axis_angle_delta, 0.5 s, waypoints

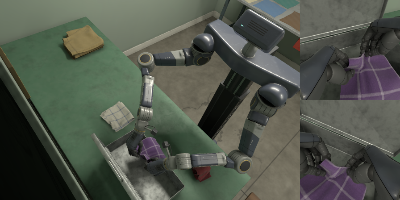R 608 -54 928, -10 37 -92, 99 0 -10, 0, tips 13 48 121, 21 58 126, 4 56 125, -13 52 122, -27 54 110. L 584 9 920, -23 -55 -80, -97 12 20, 0, tips 16 -44 122, 21 -58 126, 4 -57 125, -12 -51 122, -28 -53 109. Base. Camera 935 265 2041, -44 -40 -80, -77 63 10

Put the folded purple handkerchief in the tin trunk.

right position: 1.4 -0.2 -1.0; rotation: -0.02 -1.00 0.01 1.9; thumb: 0.5 2.0 -1.0; index: -0.1 -1.7 -0.7; middle: 0.1 -0.6 -0.3; ring: 0.0 0.0 0.0; little: 0.0 0.0 0.0
left position: 1.3 -0.1 -0.7; rotation: -0.02 -0.99 0.17 0.1; thumb: 0.2 -2.2 -1.1; index: -0.1 1.8 -0.7; middle: 0.0 0.7 -0.3; ring: 0.0 -0.1 0.0; little: 0.0 0.0 0.0
